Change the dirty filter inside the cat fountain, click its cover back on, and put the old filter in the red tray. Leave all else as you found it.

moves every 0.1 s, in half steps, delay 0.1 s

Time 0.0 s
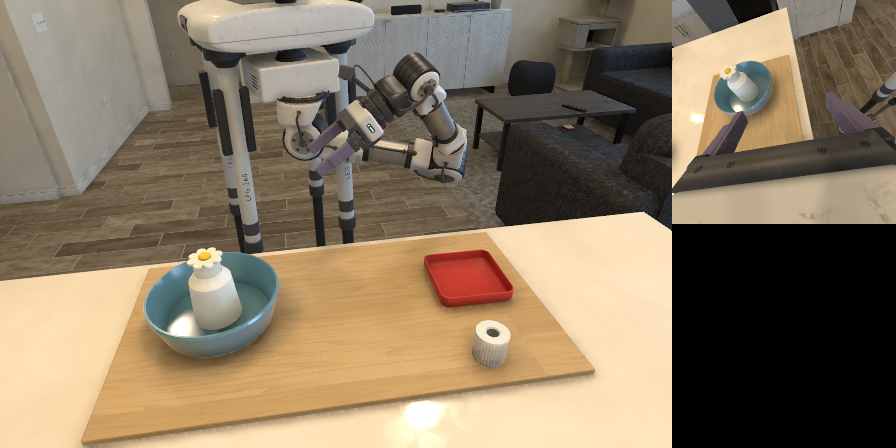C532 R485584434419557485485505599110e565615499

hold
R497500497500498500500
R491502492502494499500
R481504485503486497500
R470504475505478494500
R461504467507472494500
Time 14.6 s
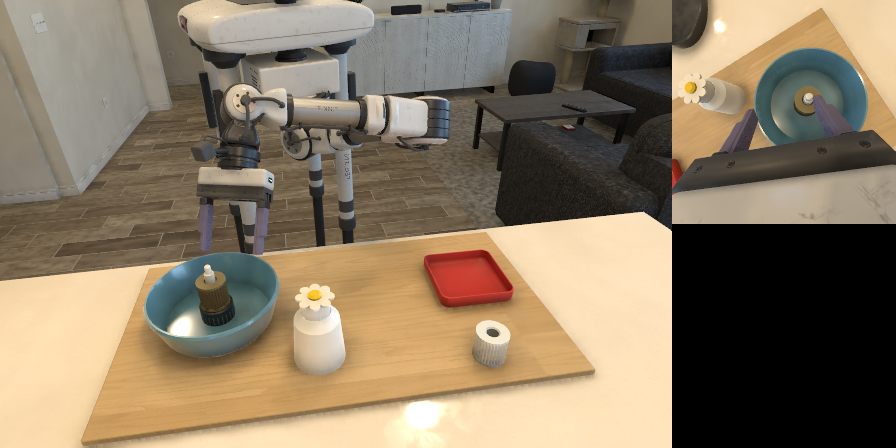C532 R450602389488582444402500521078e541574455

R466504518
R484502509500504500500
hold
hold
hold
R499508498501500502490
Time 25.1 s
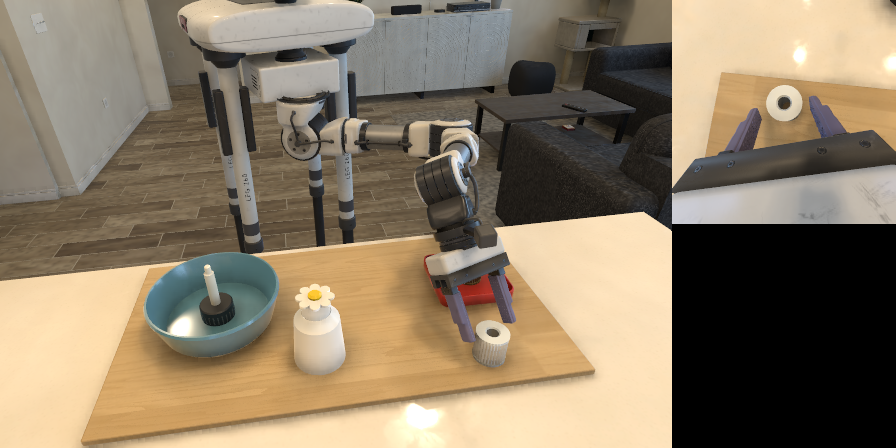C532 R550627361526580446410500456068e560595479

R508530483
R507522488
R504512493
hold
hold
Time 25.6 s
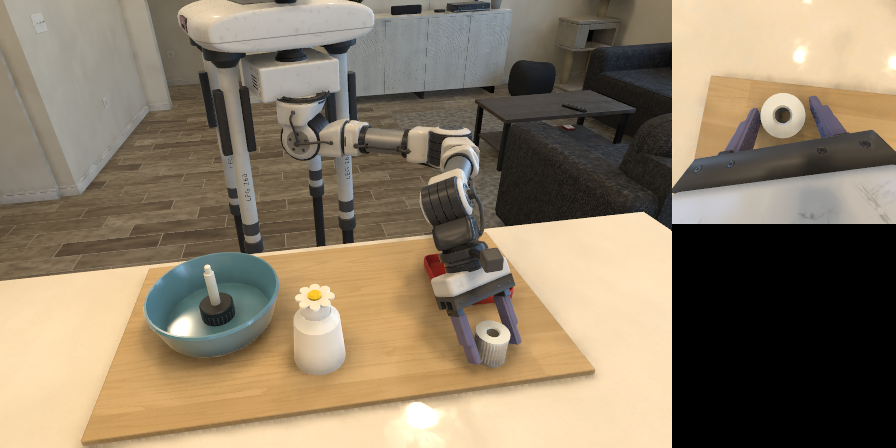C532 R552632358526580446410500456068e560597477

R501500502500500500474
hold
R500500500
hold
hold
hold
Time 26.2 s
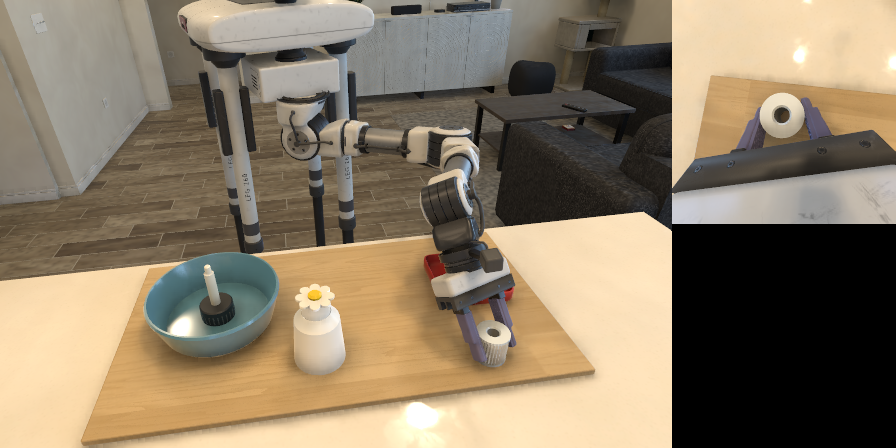C532 R552632359526580446410500456047e560597477

R500500500500500500492
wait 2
R500486500
R498470501
R494440502
R487418504
R467404508500506500500e491456492
R445406512500510500500e492462494
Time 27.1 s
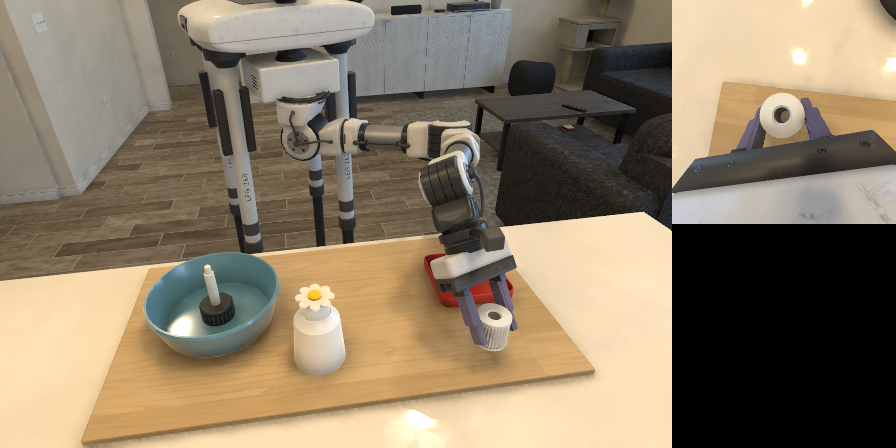C532 R550618359526580446410500457047e559589476

R421420516500516500500e492464494
R406434519500520500500
R396448522500522500500
R392454523501522502500
R388462524501522502500
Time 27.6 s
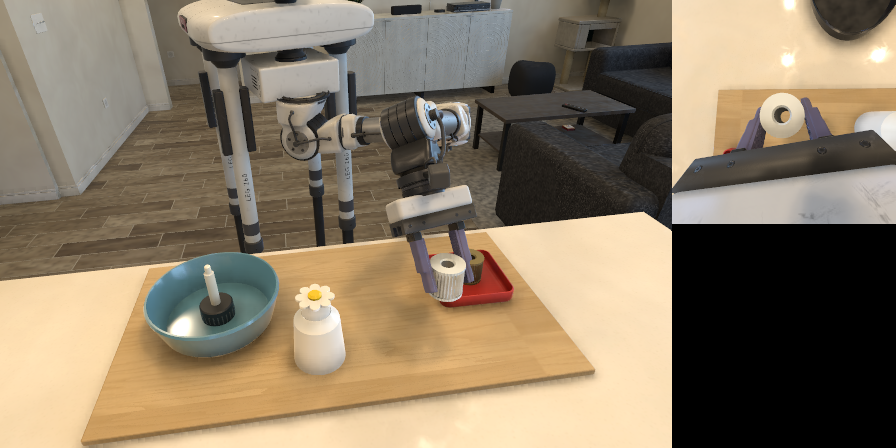C532 R531602363518580443405500470047e557582475

R389470526502522499500
R384480525500522500500
R384488525500522500500
R384494525500522500500
R383496528500522500500
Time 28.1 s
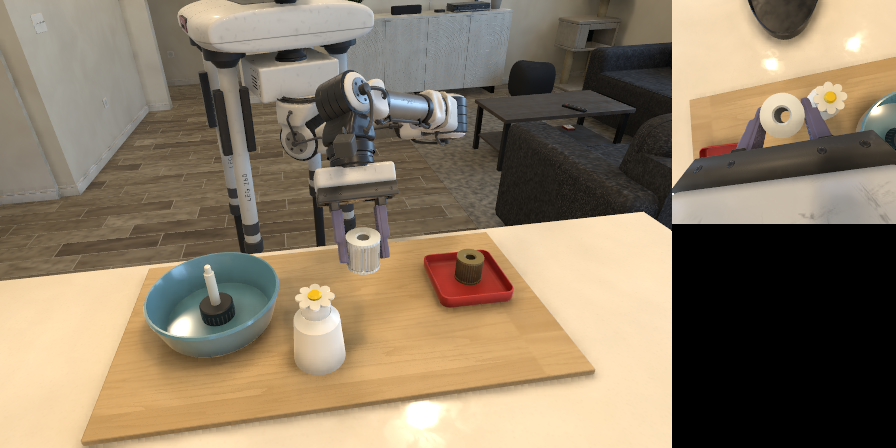C532 R501594370507580440401500489047e553577470

R383498528501522502500
R383498528501522502500e469496457
R382500526500522500500
R382500526500522500500
R383500528500520500500
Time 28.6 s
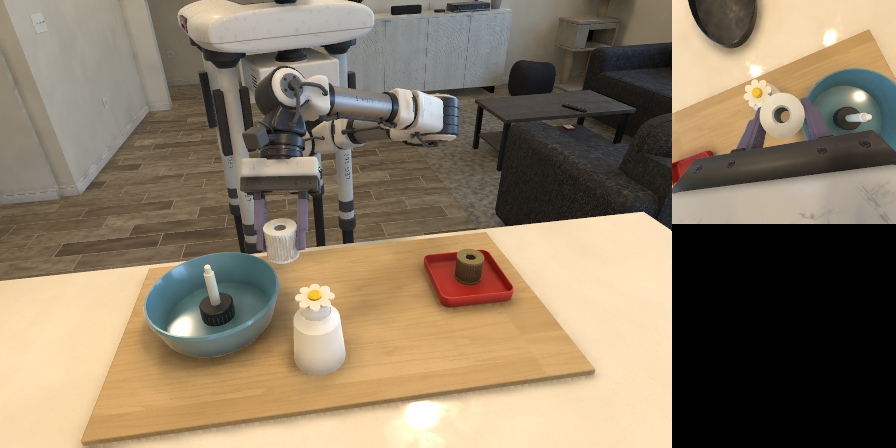C532 R471594377495580440400500508047e546575461

R385500527501520502500
R396514524500520500500
R416526520500516500500
R449534513500510500500
R479530506
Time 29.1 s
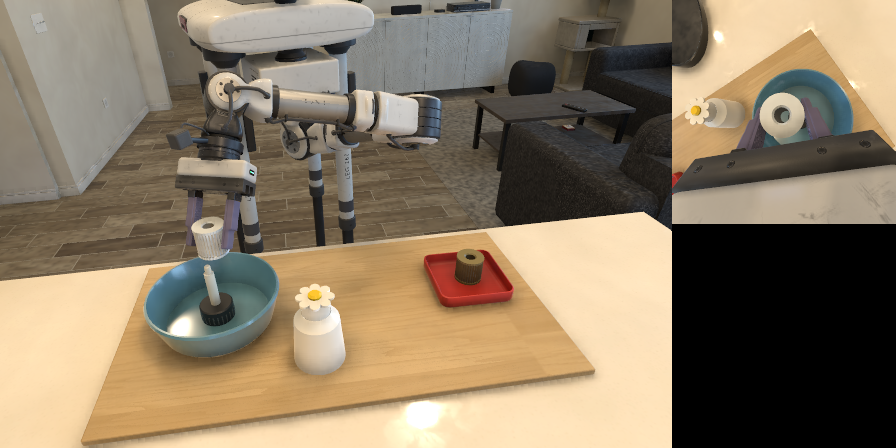C532 R443597384485580442403500525047e534572449

R496518501
R500508500
hold
hold
R500508500
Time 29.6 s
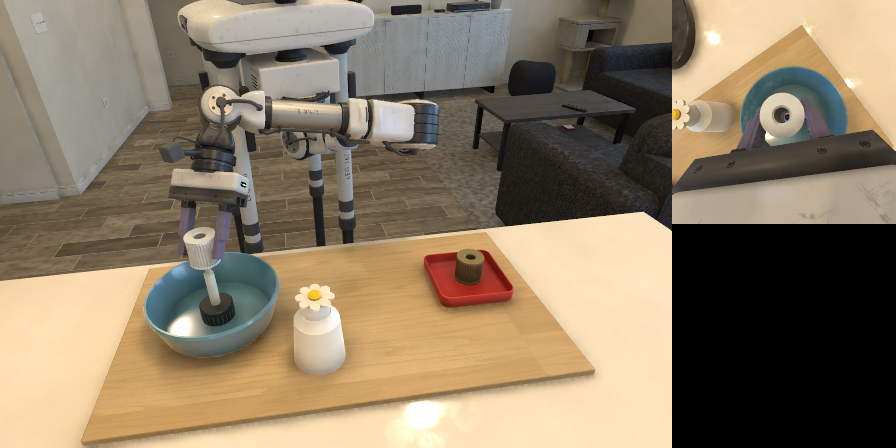C532 R441601384484580442403500526047e534574448

R502518499
R502524499
R500526500
R500532500
R499540498
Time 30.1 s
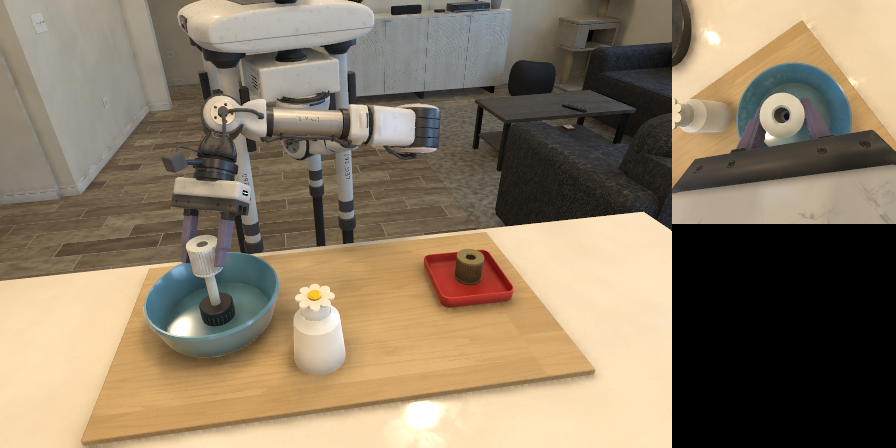C532 R442605384484580443404500526047e535576448

R500550500
R500558500
R500554500
R500546500
R500534500
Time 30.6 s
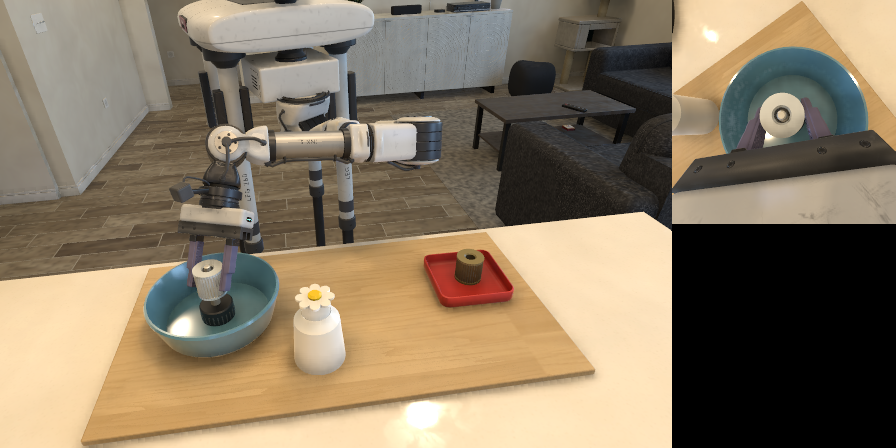C532 R441618384484580442404500526047e536581448

R500522500500500500516
R500512500
hold
hold
hold
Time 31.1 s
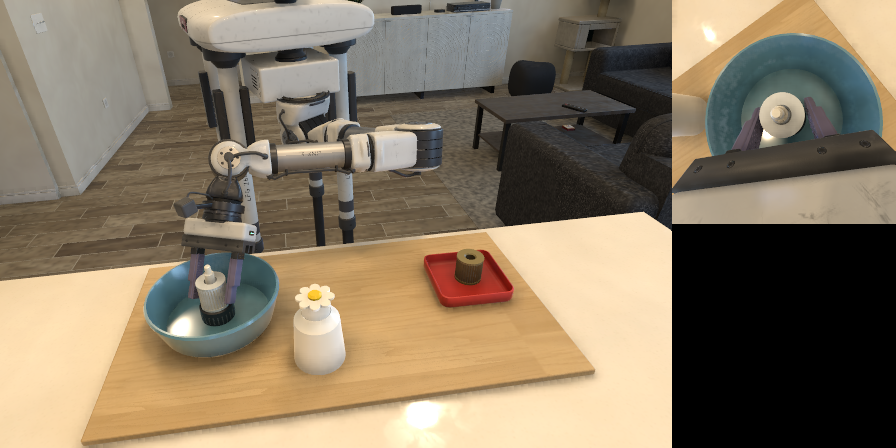C532 R441623384484580442403500526062e536584447

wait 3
R503490503500500500506
R503476510
R505454517
R507436523
R516418527e512470519
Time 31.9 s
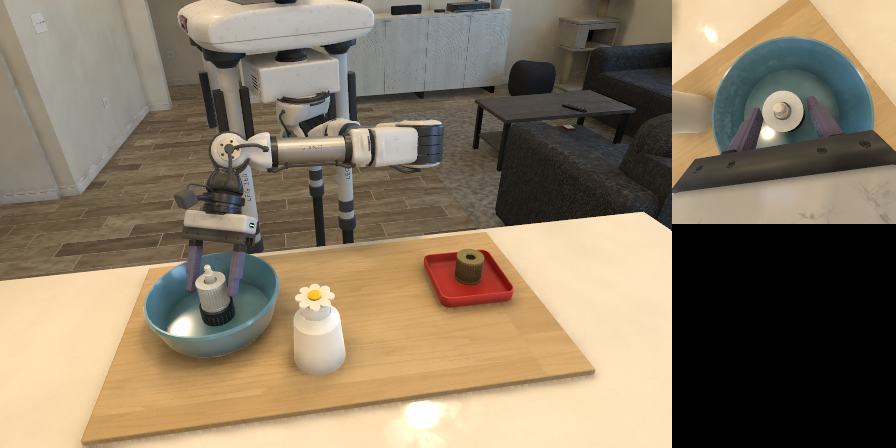C532 R442618386484580442403500526067e537581448

R528414523500498500535
R555432503500490500500
R579458479502482499500
R595482462502478499500
R597496455502476499500
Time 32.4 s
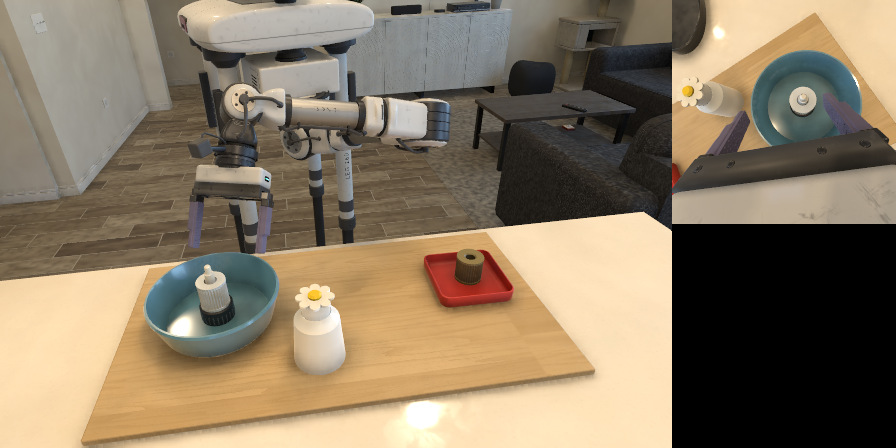C532 R455600387489581442402500518104e543575457

R599502453502476499500
R597502453502478499500
R590502457500480500500
R577502463500482500500
R555500474500488500500
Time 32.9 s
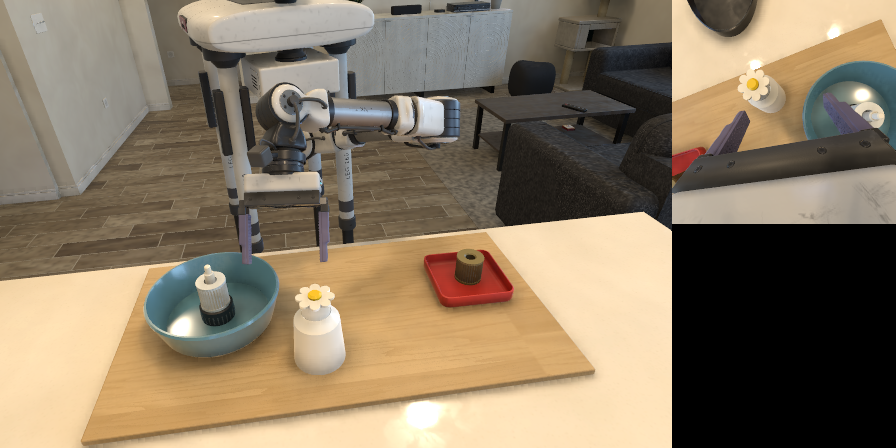C532 R477600376499581442400500501104e548577463

R535500484500492500500
R515500494
hold
hold
hold
R500500500
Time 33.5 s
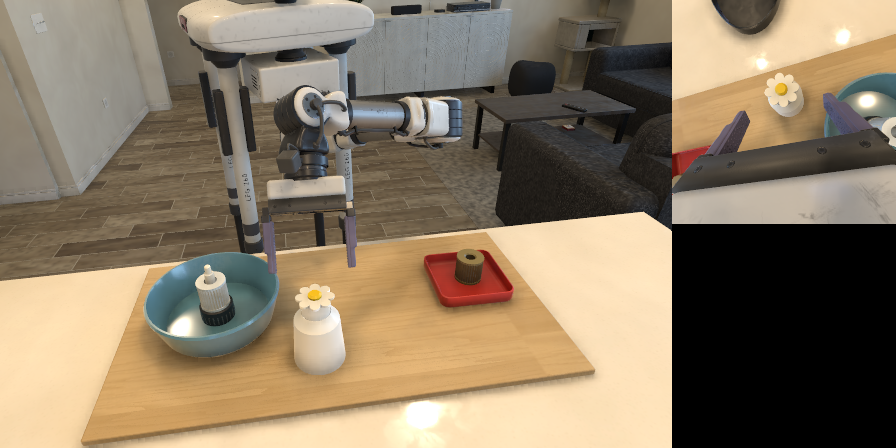C532 R485601373503581442400500494104e550577465

R501506498500500500494
R500516494
R502532487
R502552479
R503562474
R502560472499498498500
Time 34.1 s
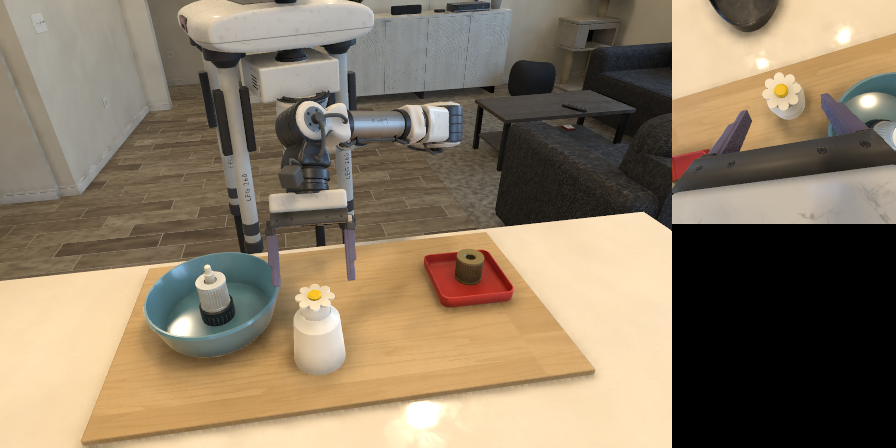C532 R486607370503581442400500494098e550580464

R503550474
R504546476
R502538479
R501530481
R501518487
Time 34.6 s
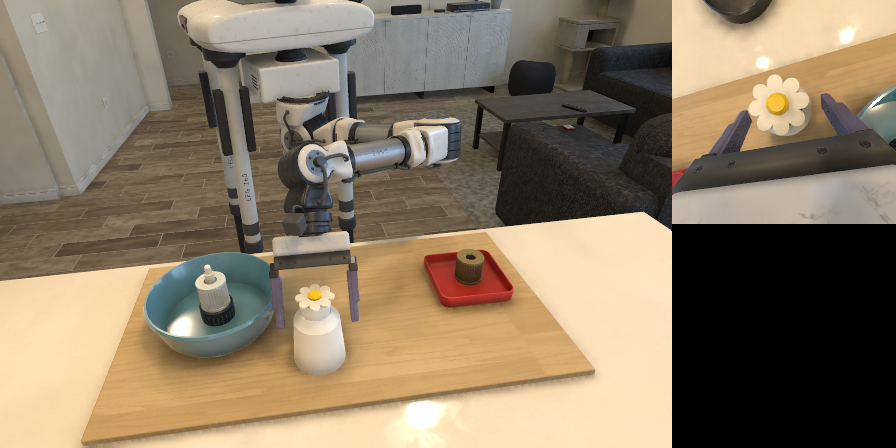C532 R487620364504581442400500493098e549586460

R501508496
hold
hold
R500500500500500500462
hold
hold
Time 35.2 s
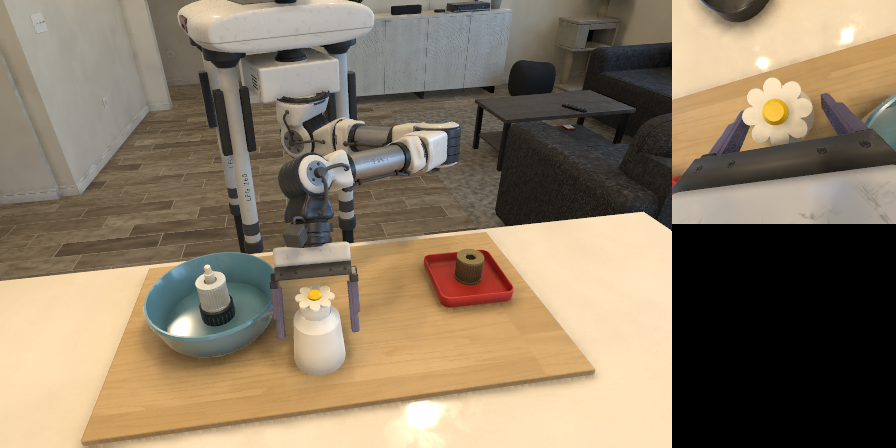C532 R487622362504581442400500493098e548588460

hold
hold
hold
hold
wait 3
R500490500
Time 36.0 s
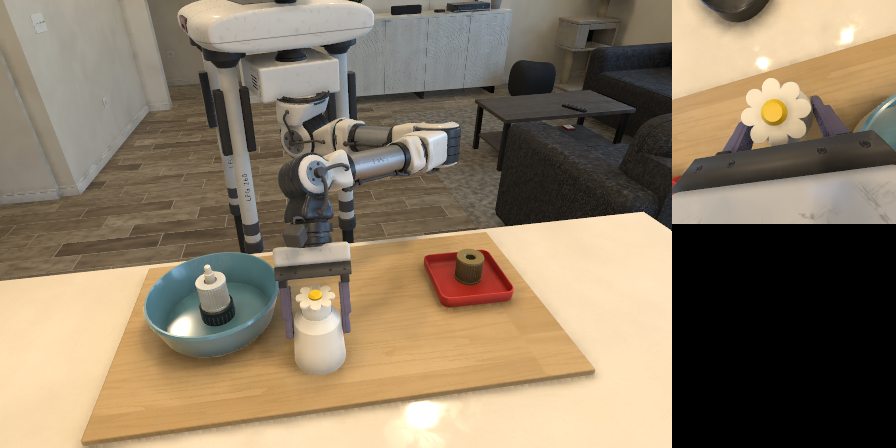C532 R487622362504581442400500493072e548588459

R500474500
R500448500
R498426501
R495410504
R485402506500502500500e484458494
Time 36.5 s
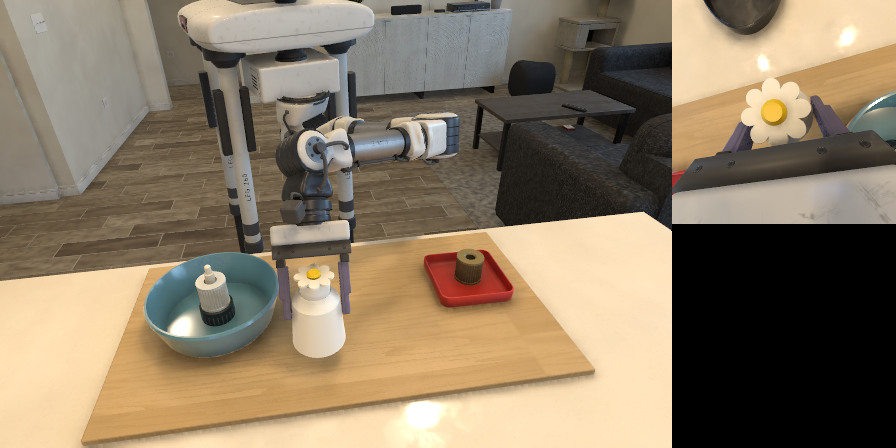C532 R487611362504581442400500493072e547583459

R465408516500506500500
R441422527500512500500
R422446539500518500500
R409466545500522500500
R403480547500522500500
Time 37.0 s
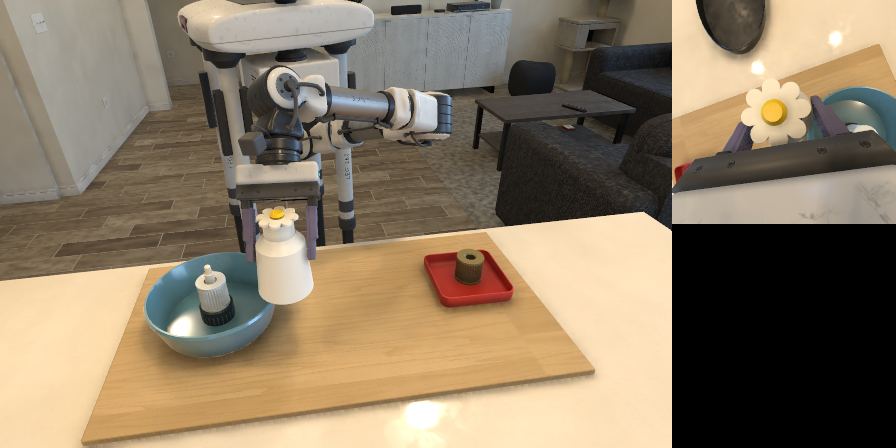C532 R473592369499581442400500503072e542573457

R401484547500520500500
R402486549501520502500
R406488548501520502500
R417502543502518499500
R433516534500516500500
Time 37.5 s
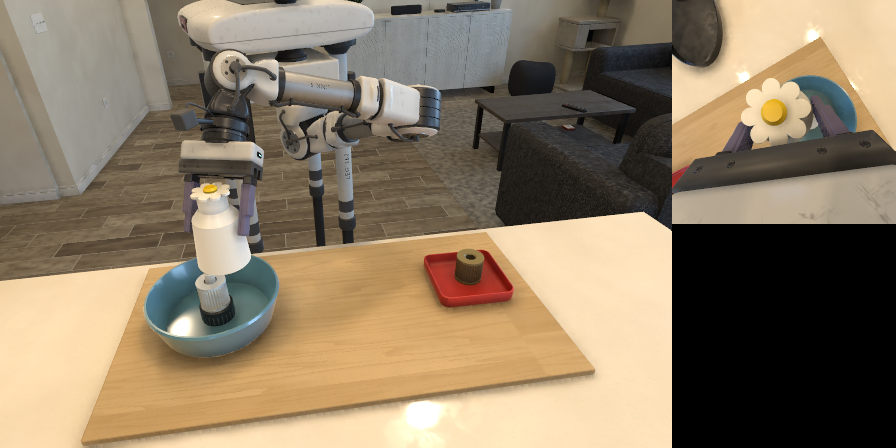C532 R449588381488581443402500521072e535568452

R462526519
R485526506
R498516501
hold
hold
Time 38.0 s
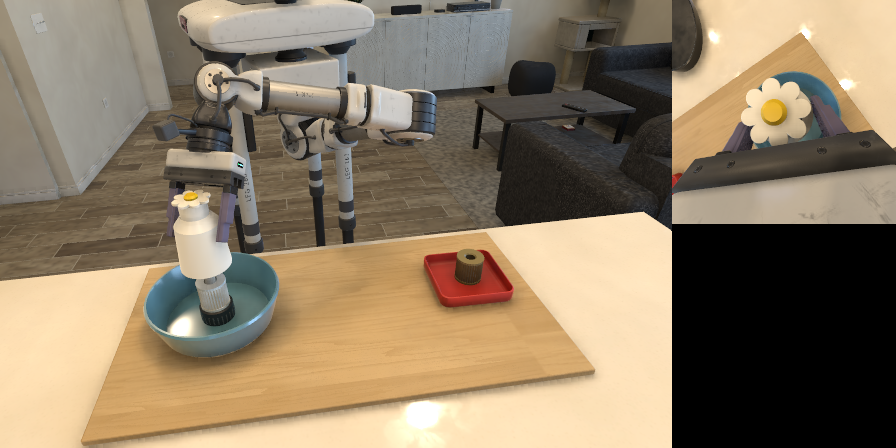C532 R442593385485581444403500526072e533569449

hold
R500512500e501512496
R499528498
R499552498
R501568498
R500576500
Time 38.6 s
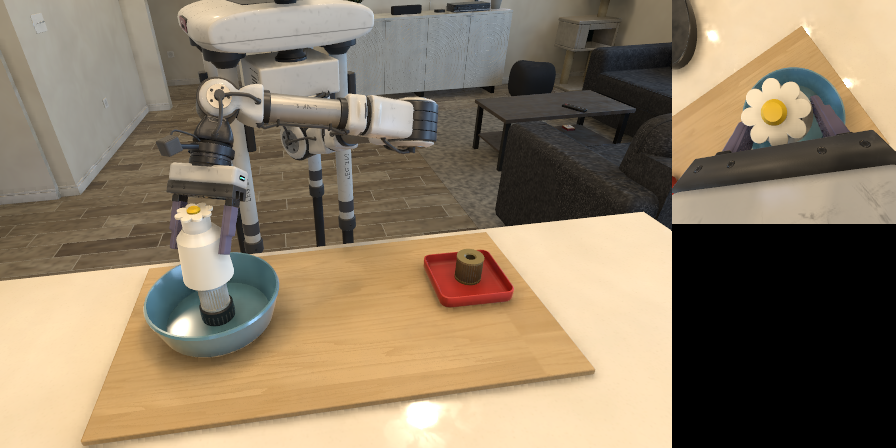C532 R442602384485581443403500526072e534574448

R500572500
R500558500
R500542500
R500532500
R500530500
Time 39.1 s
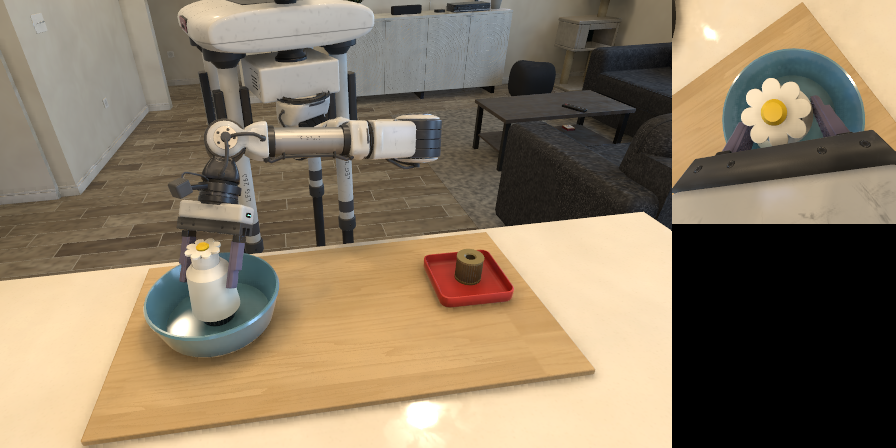C532 R442616384485581444403500526072e536580448

R501528502502500499500
R502526499
R502520499502500499500
R502526499
R502528499
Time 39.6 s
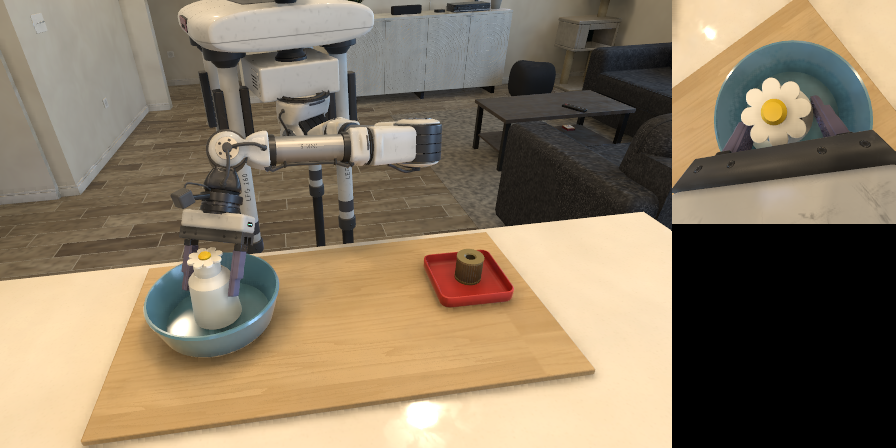C532 R442619385485581443403500526072e536582447

R502524499
R502516499
R502506499504500499500
R502504499
hold
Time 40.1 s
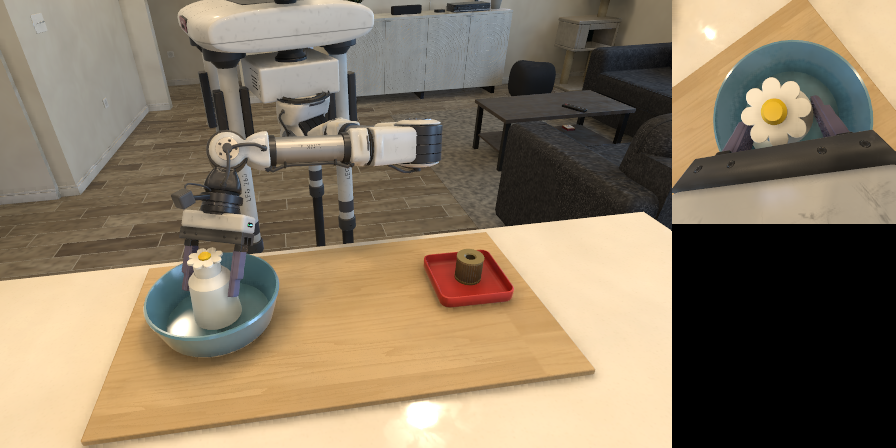C532 R442619385485581443404500526072e536582448

hold
R502502499
R502500499
R502496499
R502494499
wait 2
R500500500
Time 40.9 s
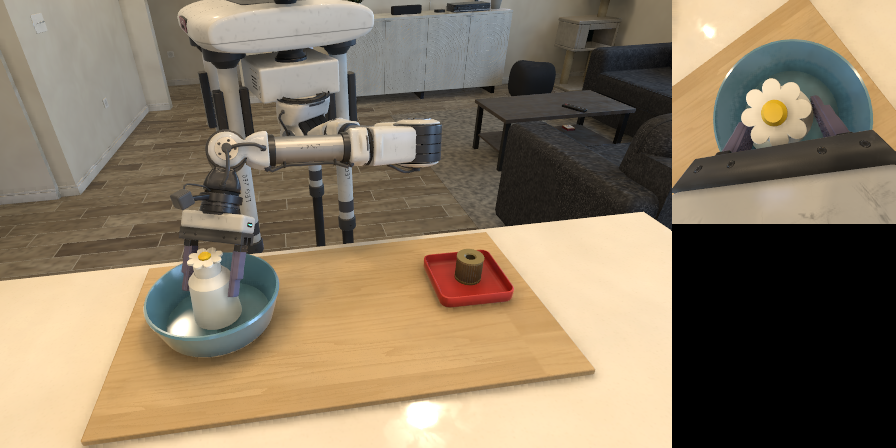C532 R442619385485582444404500526072e536582447

hold
hold
hold
R500500500500500500538
hold
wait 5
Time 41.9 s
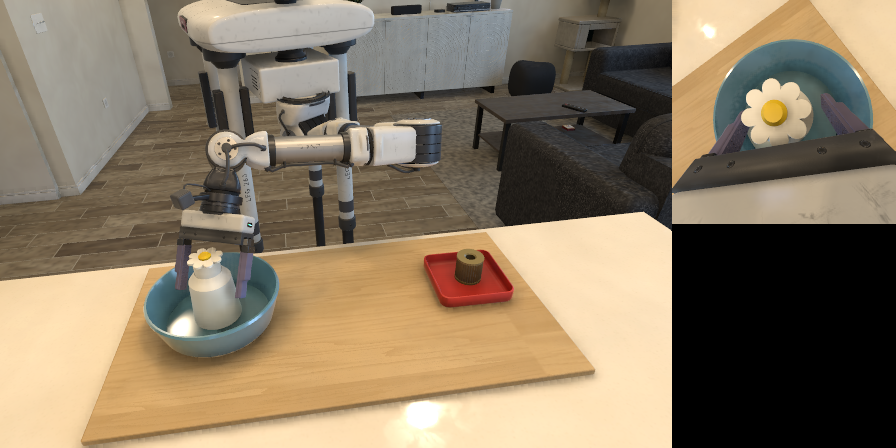C532 R441619385485582444404500526105e536582447

hold
R501494502
R504484505
R506468513
R507448525
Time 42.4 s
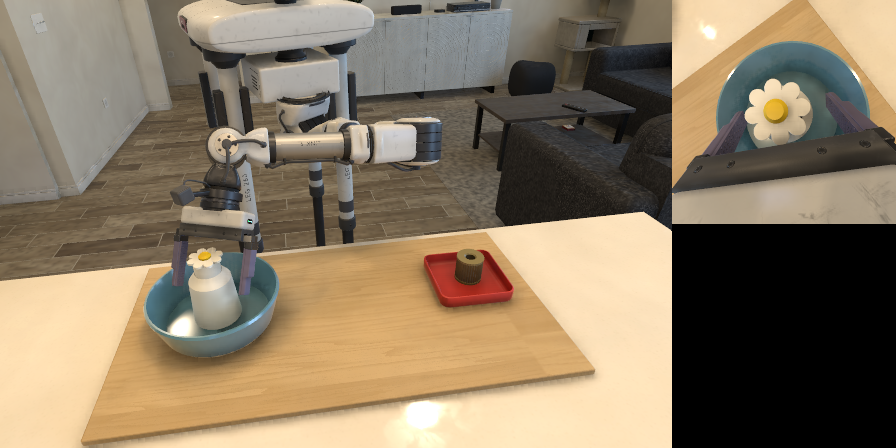C532 R442617385485581444404500526110e536581448

R511430538
R513420551
R516418562
R519424572
R520432575500500500500
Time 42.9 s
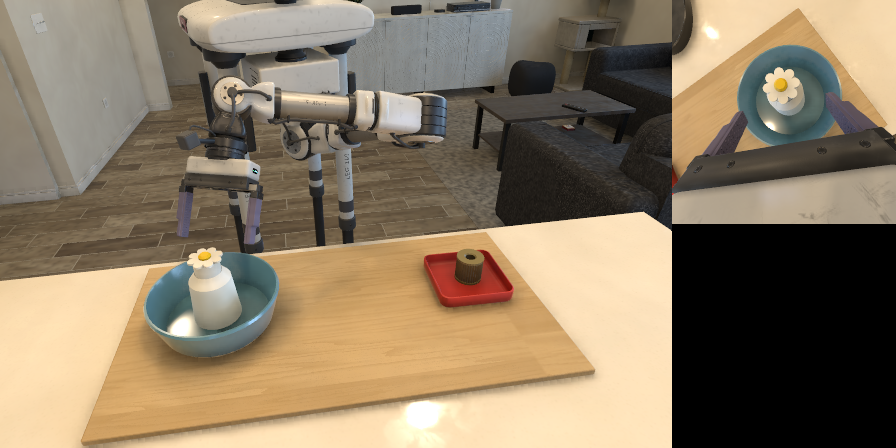C532 R445598397485581444404500526110e539572454

R519444572
R516456562
R513470544
R507482525
R503494510
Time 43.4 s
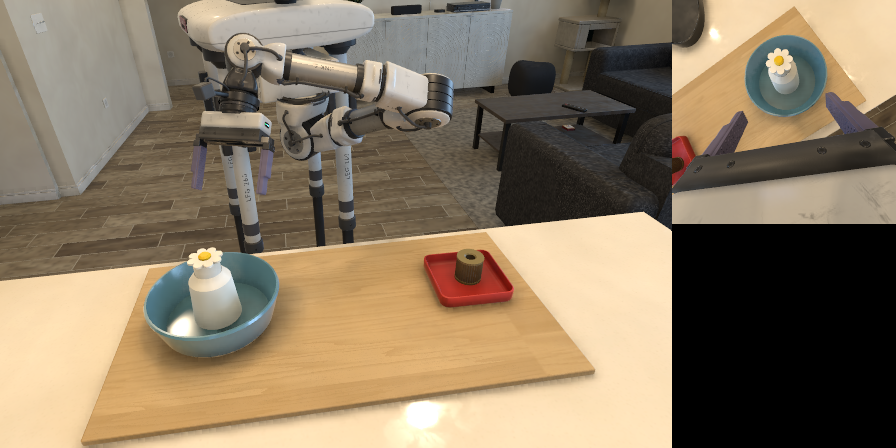C532 R449586413485581444404500526110e543566462

hold
hold
R500500500
hold
hold
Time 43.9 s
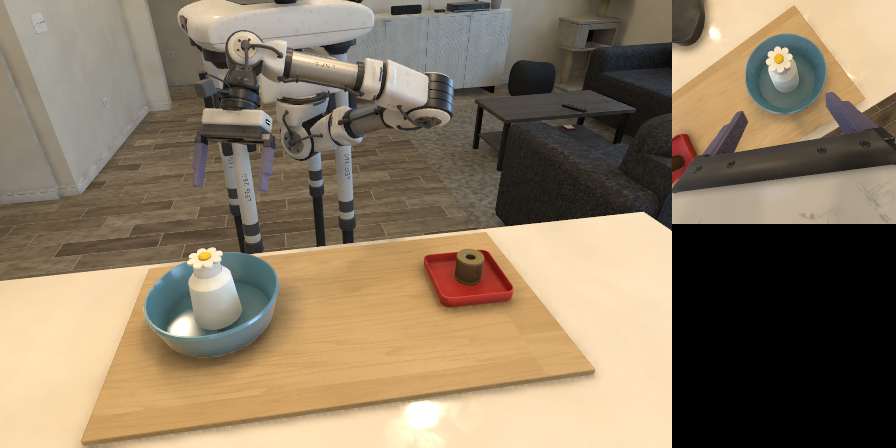C532 R449586413485581444404500526110e543566462

hold
hold
hold
hold
hold
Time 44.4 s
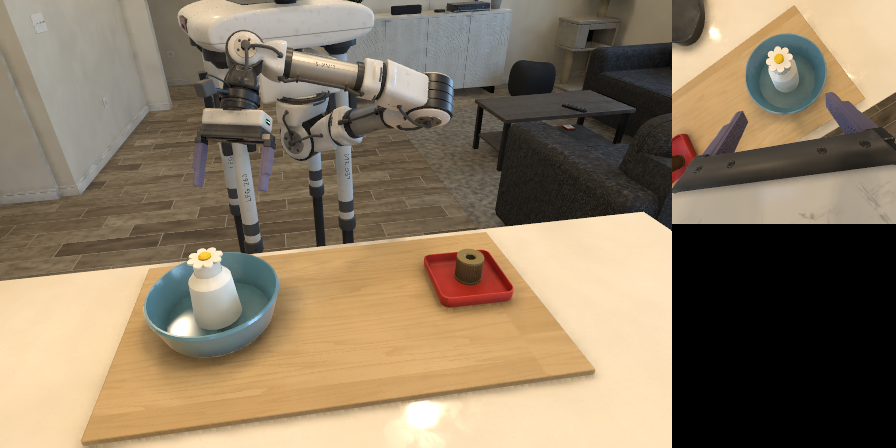C532 R449586413485581444404500526110e543566462

done
